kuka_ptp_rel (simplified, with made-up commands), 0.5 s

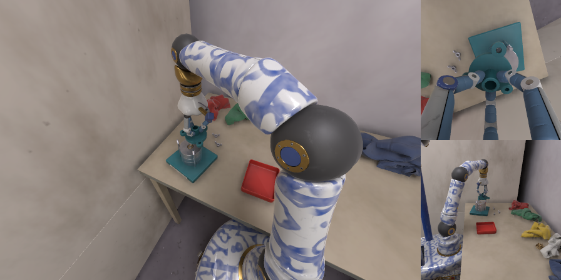R joints -20 15 24 79 -7 87 -61, 410 276 176, 1 0 -100, -24 97 0, 21, tips 0 -19 146, 15 10 146, -16 9 146. Torso joints 349. Base. Camera 19 163 553, 67 10 -73, 15 -99 0

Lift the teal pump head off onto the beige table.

PTP_REL {A1 9.45, A2 -0.30, A3 -3.96, A4 2.63, A5 1.14, A6 -2.82, A7 -13.07}
GRIP(6.0)
